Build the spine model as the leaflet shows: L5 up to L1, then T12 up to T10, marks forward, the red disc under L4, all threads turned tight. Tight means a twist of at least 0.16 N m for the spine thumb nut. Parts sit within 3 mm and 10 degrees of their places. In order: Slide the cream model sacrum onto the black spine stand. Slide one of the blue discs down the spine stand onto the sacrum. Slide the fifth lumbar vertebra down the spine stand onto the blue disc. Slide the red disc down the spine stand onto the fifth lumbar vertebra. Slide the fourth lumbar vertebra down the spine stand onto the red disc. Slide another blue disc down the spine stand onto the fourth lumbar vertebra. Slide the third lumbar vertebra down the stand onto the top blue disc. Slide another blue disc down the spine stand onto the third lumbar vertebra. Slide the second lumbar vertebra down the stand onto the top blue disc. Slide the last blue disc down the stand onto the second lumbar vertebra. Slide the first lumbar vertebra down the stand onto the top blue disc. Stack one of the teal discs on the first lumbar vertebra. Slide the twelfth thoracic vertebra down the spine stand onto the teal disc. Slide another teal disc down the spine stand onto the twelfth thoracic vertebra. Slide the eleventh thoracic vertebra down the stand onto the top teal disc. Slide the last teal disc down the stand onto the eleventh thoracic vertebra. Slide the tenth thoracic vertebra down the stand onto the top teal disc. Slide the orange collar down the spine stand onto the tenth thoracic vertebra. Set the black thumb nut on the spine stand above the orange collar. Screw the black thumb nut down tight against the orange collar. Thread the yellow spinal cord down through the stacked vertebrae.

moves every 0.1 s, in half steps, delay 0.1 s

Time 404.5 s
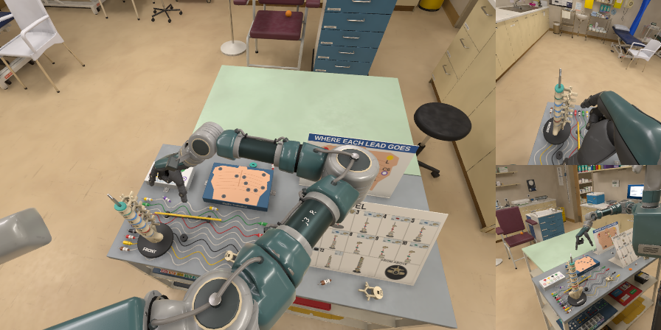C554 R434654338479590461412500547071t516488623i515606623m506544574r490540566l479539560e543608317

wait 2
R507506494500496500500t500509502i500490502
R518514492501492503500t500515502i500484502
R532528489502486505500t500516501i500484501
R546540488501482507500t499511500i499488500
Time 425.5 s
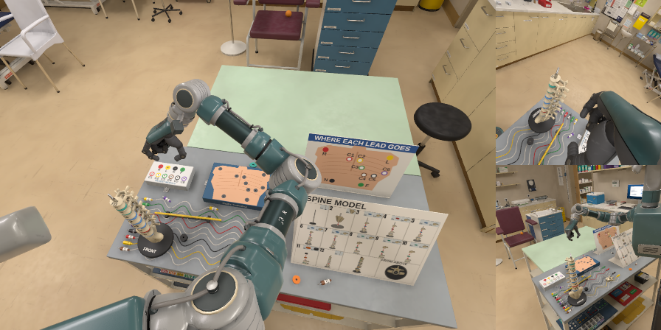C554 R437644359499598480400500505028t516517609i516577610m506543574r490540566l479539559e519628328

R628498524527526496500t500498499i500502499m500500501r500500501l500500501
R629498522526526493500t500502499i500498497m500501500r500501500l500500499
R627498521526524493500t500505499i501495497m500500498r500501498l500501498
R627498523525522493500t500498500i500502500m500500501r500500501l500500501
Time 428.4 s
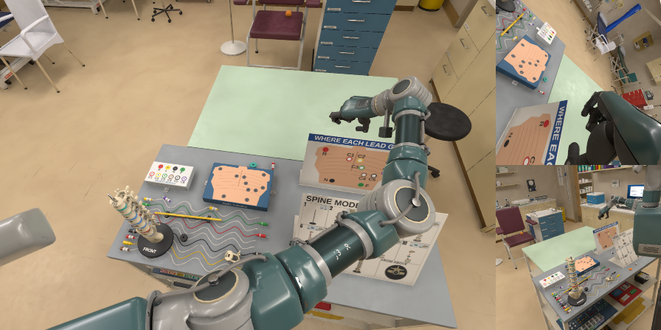C554 R573652391512597523412500547030t516516607i516578607m506543574r490541566l479540559e558608297

B523533547
B530543561
B533547566
B532545562
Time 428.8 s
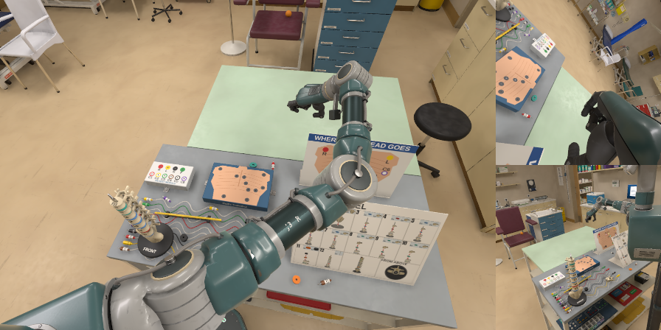C554 R533651411509597525406499535030t516516607i516578607m506543574r490541566l479540559e537608312

R506500491 B526537550
B516524533
B506509513
hold
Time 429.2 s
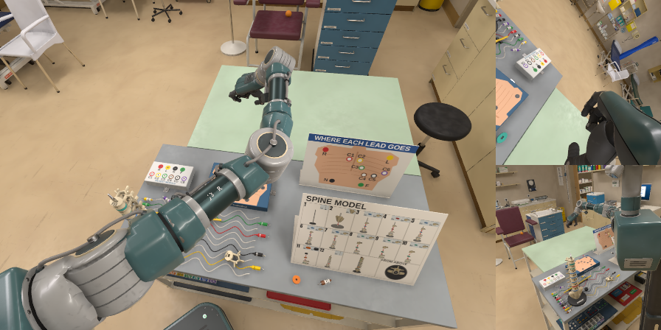C554 R491651425506597525402500522030t516516607i516578607m506543574r490541566l479540560e505608329

hold
hold
hold
hold
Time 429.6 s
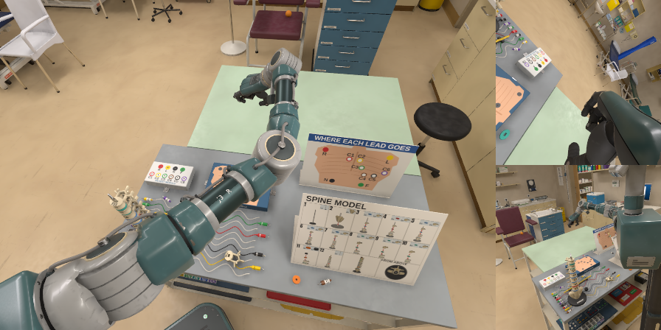C554 R496652424505597525403499523030t516516607i516578607m506543574r490541566l479540560e505608329

hold
hold
hold
hold
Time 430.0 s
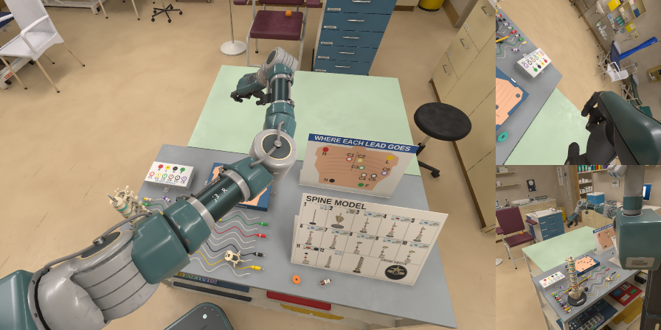C554 R494652425506597525403500523030t516516607i516578607m506543574r490541566l479540560e504608330

hold
R496500494
R496508494e493514506
R499520493e494526509
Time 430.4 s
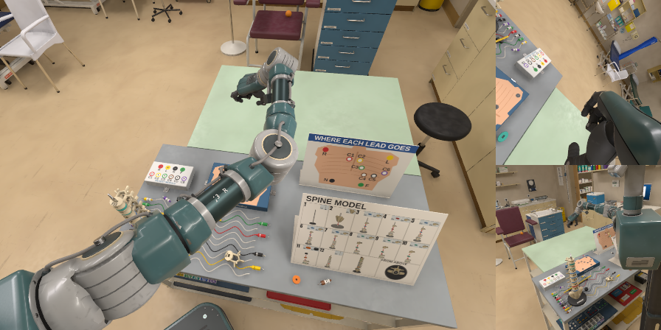C554 R494652425506597525403500523030t516516607i516578607m506543574r490541566l479540560e504608330

R500530494e493538506
R500538494e494546504
R498548495e493548506
R496552494e493548506
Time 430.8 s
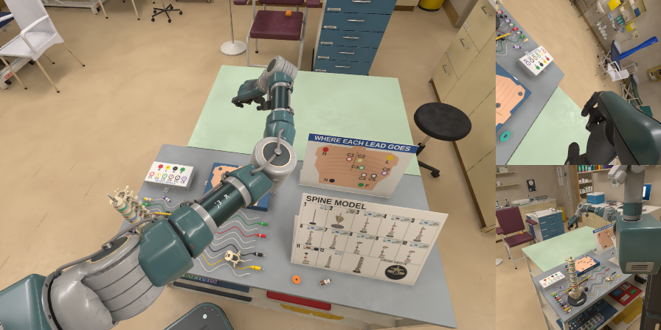C554 R494659424506597525403500523030t516516607i516578607m506543574r490541566l479540560e504614330

R498540495e493544506
R499536493e495542507
R499538493e495544507
R499538493e495548507
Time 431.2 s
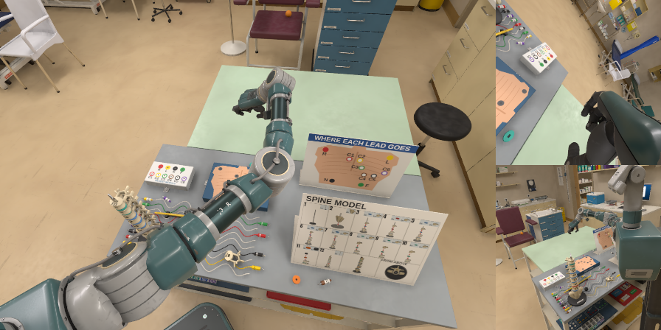C554 R494668424506597525403500523030t516516607i516578607m506543574r490541566l479540560e504622330

R500540496e493548506
R498546495e493552506
R498544495e493550506
R499540493e494548504
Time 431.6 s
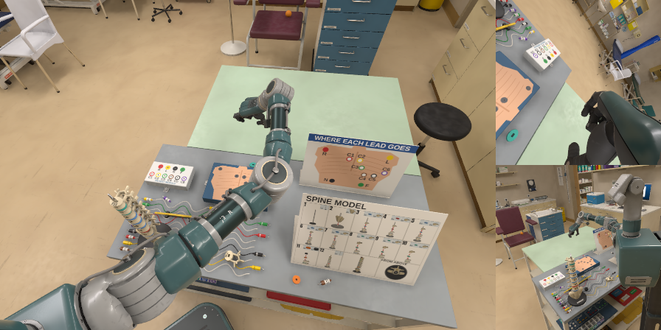C554 R494678424506597525403500523030t516516607i516578607m506543574r490541566l479540560e504631330

R500538494e494544504
R499538493e496542505
R498536495e493544506
R498534495e494542509
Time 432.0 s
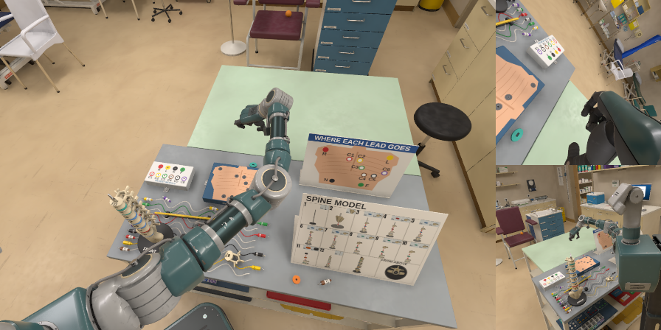C554 R494686424506597525403500523030t516516607i516578607m506543574r490541566l479540560e504640329

R498540495e493546506
R500540496e493546506
R500538496e493544506
R500538496e494544504
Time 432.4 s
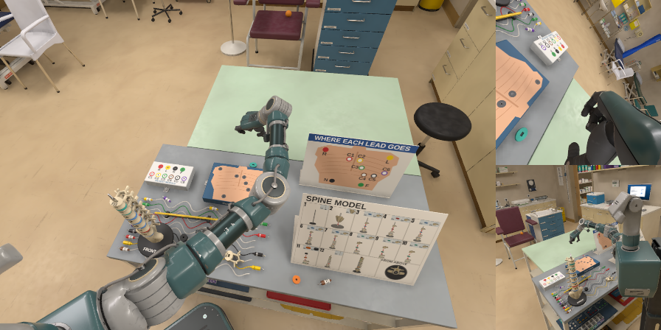C554 R494694424506597525403500523030t516516607i516578607m506543574r490541566l479540560e504648330

R499538493e496548505
R499540493e496546505
R498540495e493546506
R500538496e493544506
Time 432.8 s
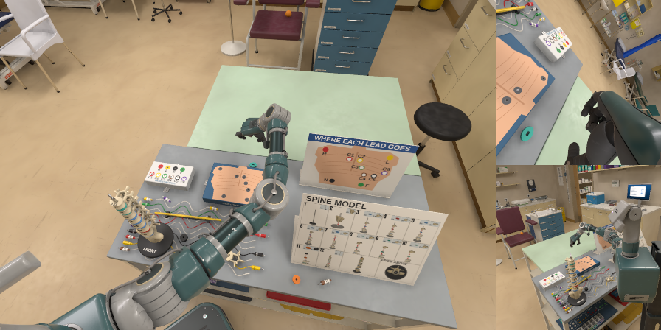C554 R494703424506597525403500523030t516516607i516578607m506543574r490541566l479540560e504657329

R498532495e493540506
R498522495e496534505
R498512495e495526507
hold
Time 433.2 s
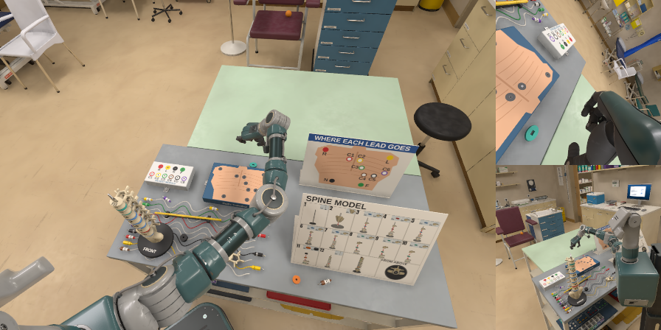C554 R494709424506597525403500523030t516516607i516578607m506543574r490541566l479540560e504664330

hold
hold
hold
hold
R500512494
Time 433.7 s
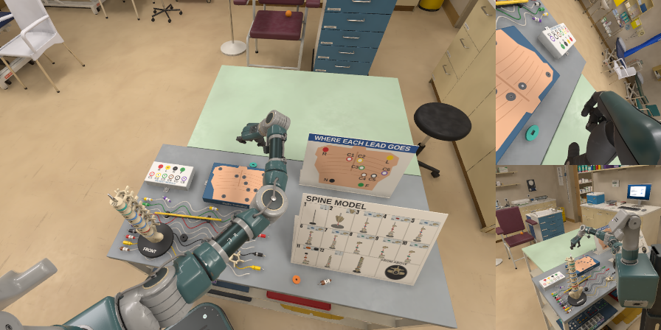C554 R494709424506597525403500523030t516516607i516578607m506543574r490541566l479540560e504665330

R502528494
R505552493
R505568493
R506580491
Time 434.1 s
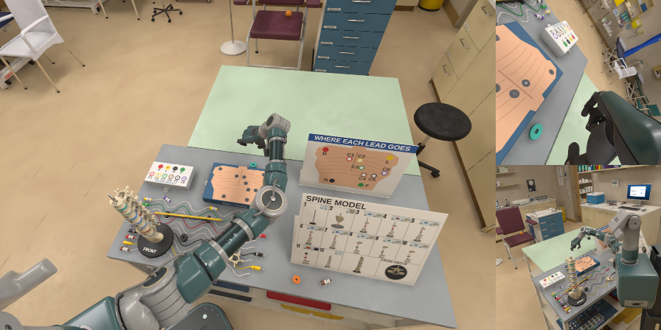C554 R495714424506597525403500523030t516516607i516578607m506543574r490541566l479540560e504667330

R506576491500502500500
R506560491
R503540493
R500520494
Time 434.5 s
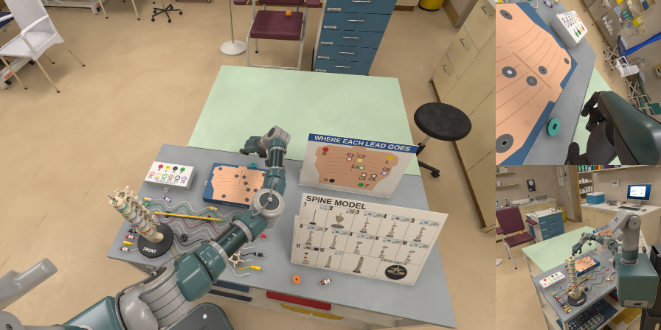C554 R496730424506597525403500523030t516516607i516578607m506543574r490541566l479540560e503672330

hold
hold
hold
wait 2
R499496493
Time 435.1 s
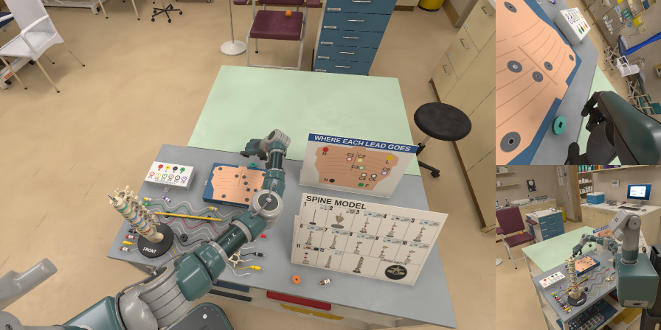C554 R496732423506597525403500523030t516516607i516578607m506543574r490541566l479540560e502673330

R499494493
hold
hold
hold
R496506494500498500500
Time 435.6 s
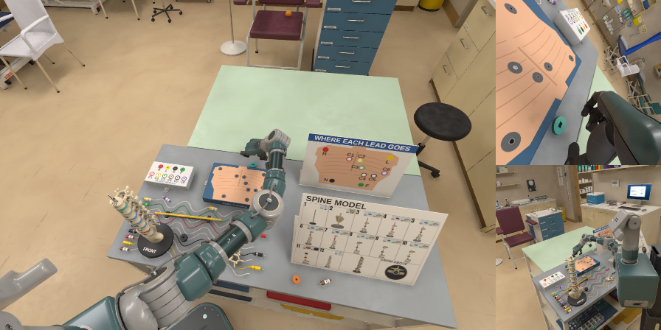C554 R496732423506597525403500523030t516516607i516578607m506543574r490541566l479540560e502673330

R493516491500496500500
R490530487500494500500
R491538485501492498500
R492540488
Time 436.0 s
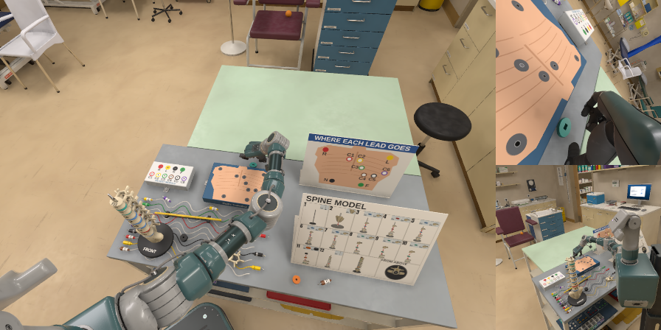C554 R495736422505597525402500520030t516516607i516578607m506543574r490541566l479540560e502675330

R494536489500496500500
R497524492
R499514493
hold
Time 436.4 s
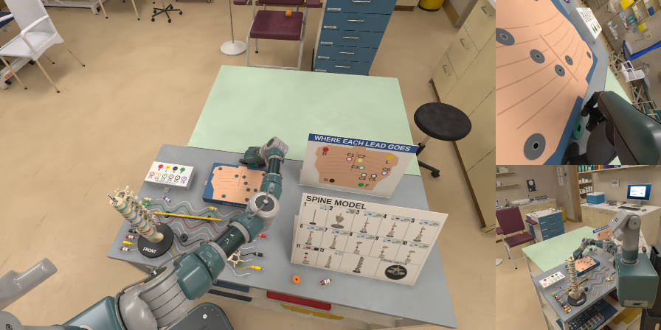C554 R495743421504597525402500517030t516516607i516578607m506543574r490541566l479540560e499678331

R499504493
hold
hold
Rt501505500i500495501
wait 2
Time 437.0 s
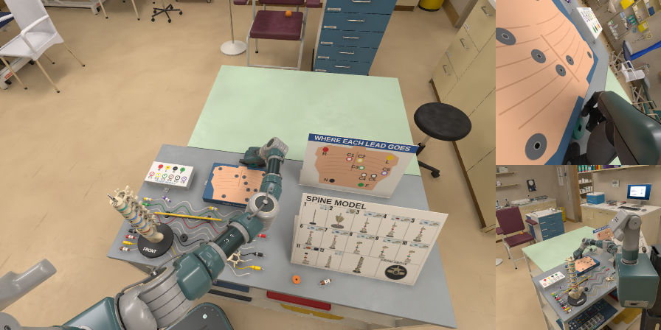C554 R495743421505597525402500517028t515517607i516577607m506543574r490541566l479540560e499679331

Rt501503500i501495501
hold
Rt501502500i501495500
Ri500498500
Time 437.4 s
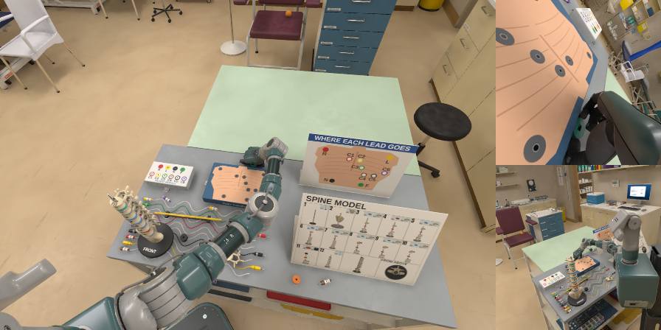C554 R494743421504597525402499517021t516522607i517572607m506543574r490541566l479540560e499679331

Rt500499500
Rt500502499i500496499m500500497r500500497l500500498
Rt500505499i501493498
R500498494m500500497r500500497l501500497
R499492493t501507498i501492498m500500497r500500497
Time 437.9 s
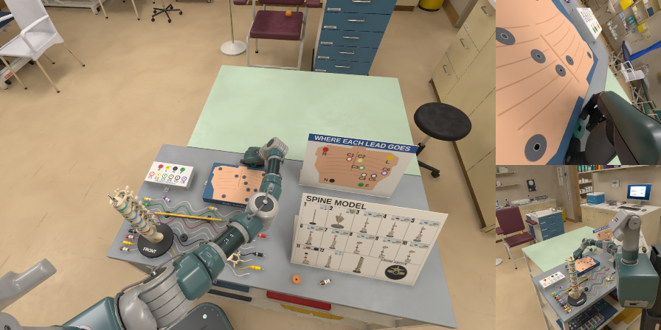C554 R494743421504597525402500517019t516523606i517569607m506544572r490541564l478540558e499679331

R498478495m500500497l501501498
R498462495t501508498i501492498m500500497r500500497l500500498
R495446496m500500497r500500497l500500498e512472496
R491434496500502500500t500505499i501494499m500500497l500500498
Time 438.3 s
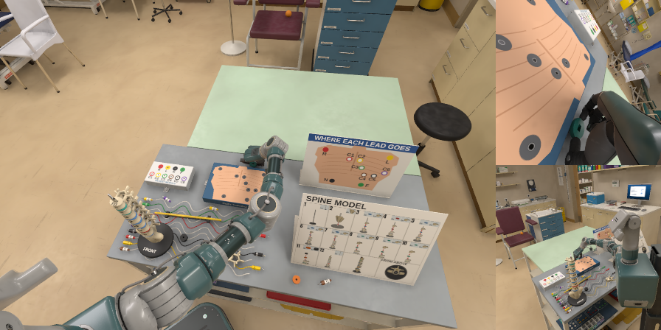C554 R494740421504597525402500517018t517523606i517569607m506544568r490541561l479540555e501677330

R478430502502506501500t500503499i501496499m500500497r500501497l500501498
R459438505502512501500m500501498r499501498
R434450510500518500500r499501499
R410462515500524500500r500501500
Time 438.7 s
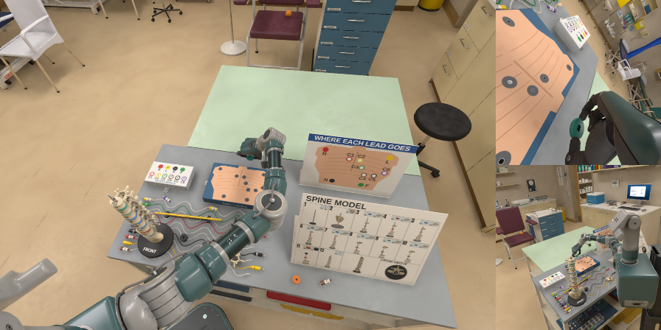C554 R490727422506597525402500522018t517523607i517569608m506544564r490541557l479541553e506669327

R395476520500534500500
R387490524500542500500
R388498522499550502500i501495498
R392502521499558502500t500504498i501494497r499501499l500501499
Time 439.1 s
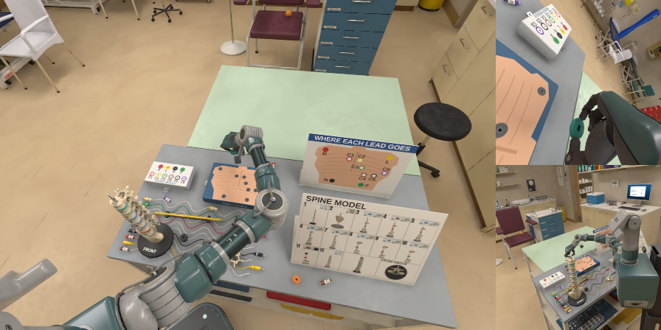C554 R471723426512597523410501543019t517523607i517569608m506545564r490542558l479541552e505668328

R402508519499564502500t500505498i501493497m500500499
R411514518502568501500t500506498
R420520515500570500500t500507498i501492497
R425528515500570500500r500500499
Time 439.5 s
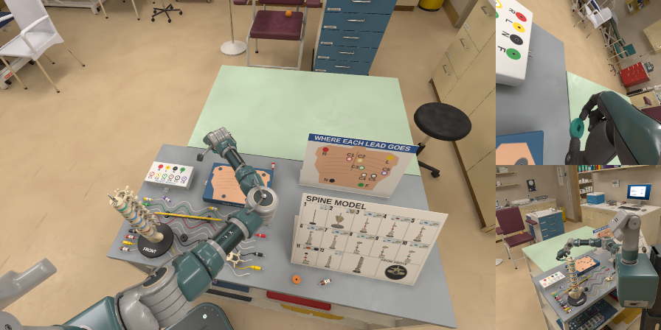C554 R451725430520597516436501577018t517523607i517569608m506545563r490543557l478542552e498674334

R434530514500566500500t500507497l500500499
R444528510501558498500
R460522508501544498500
R476520501500528500500
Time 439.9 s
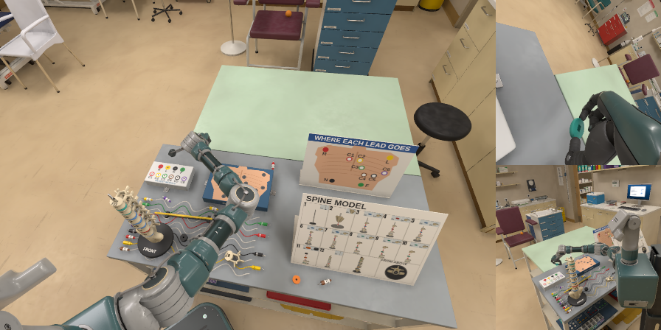C554 R437730433525597506476500597018t517523607i517569608m506545563r490542556l478542551e483683341

R489524500500516500500t500506498i501493497m500501499r500501500
R494532498501508498500t500503499i501495499
R494540498499506497500t500502499i501496499m500500501l501500501
R496542499r500499501
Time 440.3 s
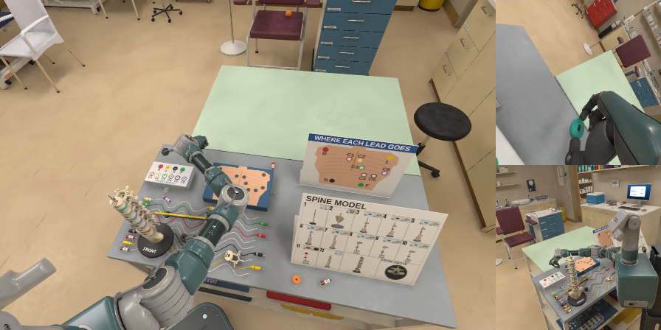C554 R433735434525597503490500600019t517523607i517569608m506545562r490543556l478542551e476686343

R497538497m500499502l501499501
R500528496r500499501
R501514496
R499506497
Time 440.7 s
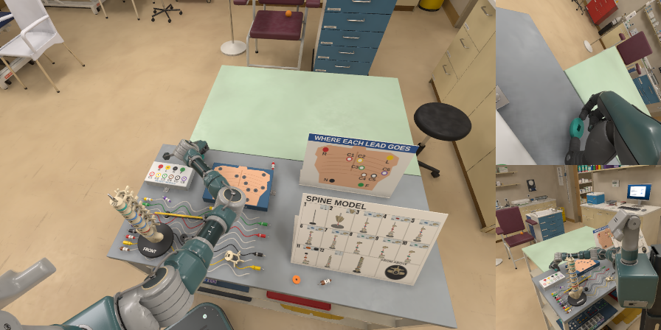C554 R433743434526596502492500600018t517523607i517569608m506544565r490542557l479541552e474689343

hold
Rt499503498i500495498
Rt499504498i500494498m500500499r500501500
Rt500502499i501497499
R501500496t501500500i501500500m500500501r500499500
R501498496t500499500i500501500m500500501r500499500
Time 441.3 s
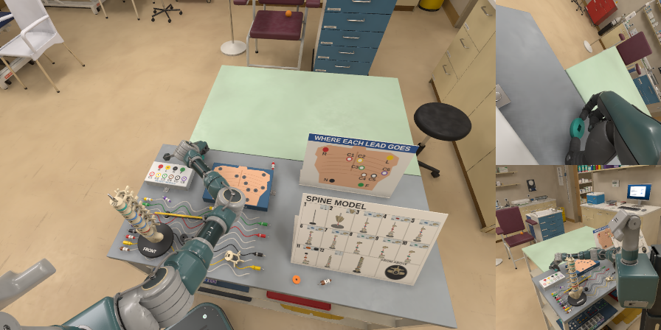C554 R433743434526597502492500600019t517523607i518570607m506544564r490542557l479541552e473690343

R499498497t500498500i500501500
R499494497t499497500i499502500
R499490497t500497500i500503500
R501482496501500503500t498494500i499507500m500499503r500500502l500499502
R501474496500500504500t499496500m500499506l500499503
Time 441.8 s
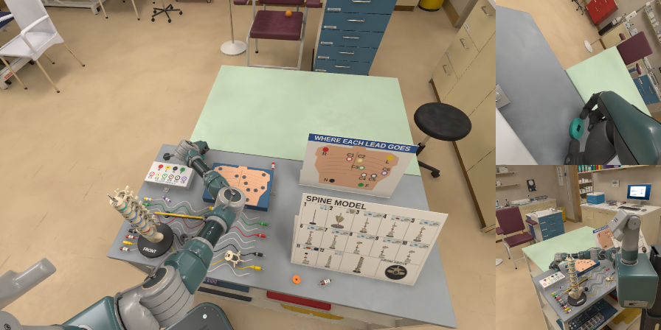C554 R433743434526596502492500600023t517520607i517572607m506544565r490542557l479541552e474689343

R501466496500500511500m500500506r500499506e514482502
R503462497498500521500m500500505r500500504l501498503
R506464496497500533500m500500503r500500503l501498503
R508472497497500546500m500500502r500500502
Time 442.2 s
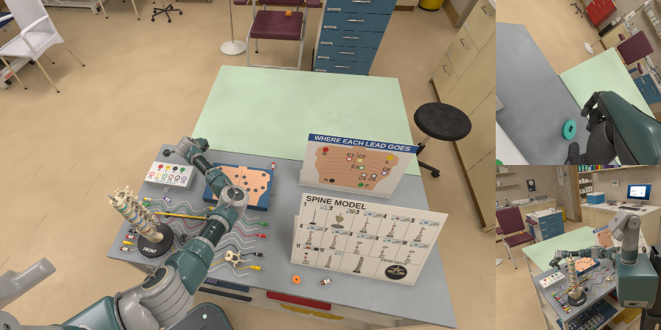C554 R433737434519598501492500600029t516516607i516578607m506543572r490541563l479539555e477686343

R510480496497500557500r500500502l500500502
R512488496496500563500m500500501r500500502
R512492496497500561500
R510496496498500553500r500499501l500501501
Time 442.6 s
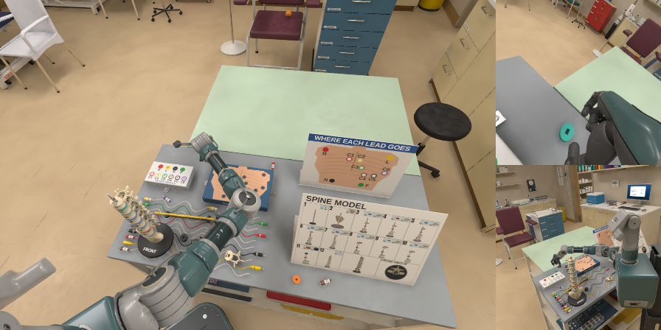C554 R433733433476597498492500600029t516516607i516578607m506543574r490541565l479538558e488686337

R508498497499500540500
R504498495497500529500
R501498496500500517500
hold
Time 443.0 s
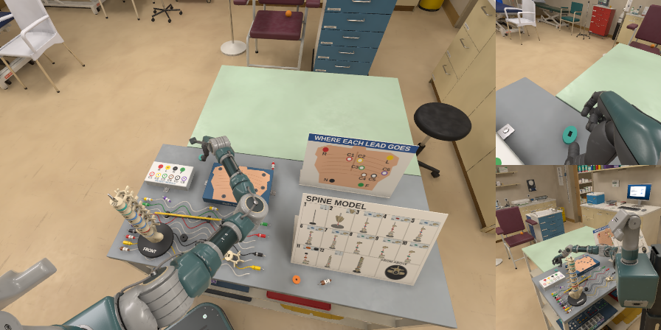C554 R434732433453588496491500600029t516516607i516578607m506543574r490540566l479539559e491687334

R500500496499500502500
hold
hold
R494506498500504500500
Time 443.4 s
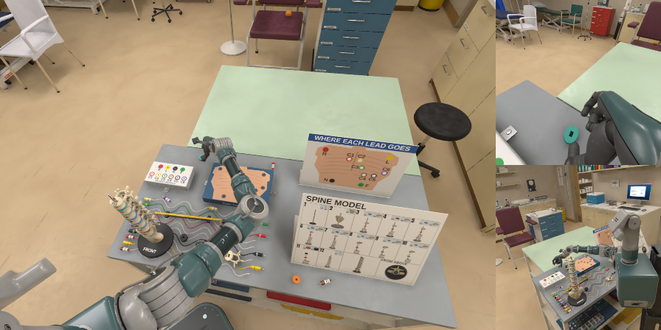C554 R434732433450587495491500600029t516516607i516578607m506543574r490540566l479539559e491688334

R490514498500508500500
R486528498500512500500
R486538498502514501500
R486542498500510500500
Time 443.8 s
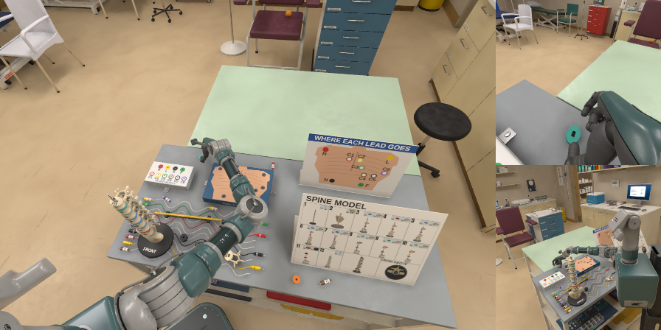C554 R432735433450586498496500600029t516516607i516578607m506543574r490540566l479539559e490689334

R488536497500506500500
R494524500
R497516497
R497506497
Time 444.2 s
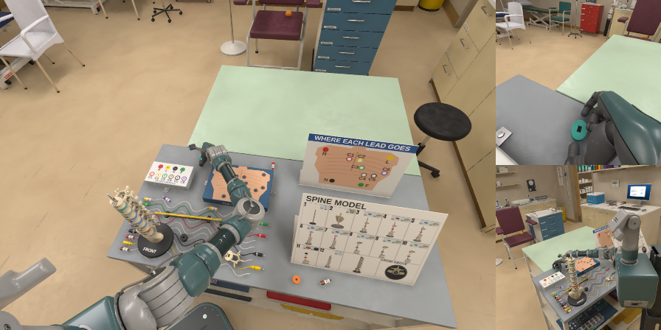C554 R430743434450586500501500600029t516516607i516578607m506543574r490540566l479539559e488693333

hold
hold
Rt500505500i500495501
hold
